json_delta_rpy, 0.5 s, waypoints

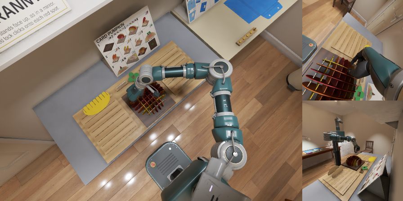R 520 -95 185, -1 -15 -99, 8 98 -15, 6, tips 15 32 124, 15 61 125, 6 44 74, -10 41 66, -21 39 60. Base. Camera 272 34 1082, 20 -19 -96, -65 -76 1

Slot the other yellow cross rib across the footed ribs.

{"arm": {"position": {"x": -0.2, "y": 0.4, "z": -0.2}, "thumb": {"thumb_x": 0.0, "thumb_y": -0.5, "thumb_z": -0.2}, "index": {"index_x": -0.2, "index_y": -0.3, "index_z": -0.1}, "middle": {"middle_x": -0.1, "middle_y": 0.0, "middle_z": 0.2}, "ring": {"ring_x": -0.1, "ring_y": 0.1, "ring_z": -0.7}, "little": {"little_x": 0.6, "little_y": 0.1, "little_z": -0.6}}, "base": {"forward": 20.1, "left": 44.8, "turn_left": 0.0}}
